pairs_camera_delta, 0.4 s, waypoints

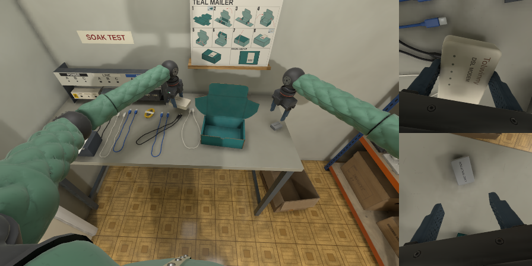R 410 -101 920, 0 66 75, 38 69 -61, 72. L -127 -190 1044, 11 62 77, 39 -74 54, 74. Base. Head 10 48. Camera 736, 0 -66 -75

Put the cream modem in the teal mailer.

R: position x=+0 y=+0 z=+0 | L: position x=-2 y=+54 z=-102 rotation rx=-0.7 ry=+15.4 rz=+19.7 grip=-10 | base forward=+0 left=+0 turn_left=+0.0
